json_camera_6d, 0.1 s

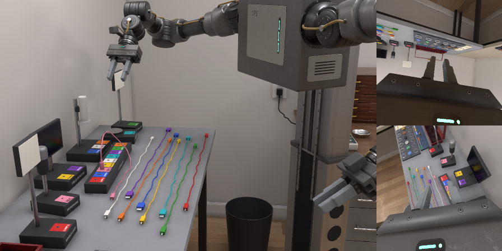R -241 -165 1425, -21 88 -42, -95 -8 30, 40. L 267 154 834, -82 58 4, 10 21 -97, 20. Base. Camera 625, -2 -95 -31
{"right": {"position": [-0.241, -0.165, 1.425], "rotation": [-0.231, -0.464, -0.855, -0.949, -0.085, 0.303], "gripper": 0.040}, "left": {"position": [0.267, 0.154, 0.834], "rotation": [0.569, 0.789, 0.232, 0.099, 0.214, -0.972], "gripper": 0.020}, "base": [0.000, 0.000, 0.000]}

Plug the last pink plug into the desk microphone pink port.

{"right": {"position": [-0.242, -0.165, 1.425], "rotation": [-0.231, -0.465, -0.855, -0.949, -0.084, 0.303], "gripper": 0.040}, "left": {"position": [0.226, 0.132, 0.848], "rotation": [0.467, 0.880, -0.088, -0.106, -0.043, -0.993], "gripper": 0.020}, "base": [0.000, 0.000, 0.000]}
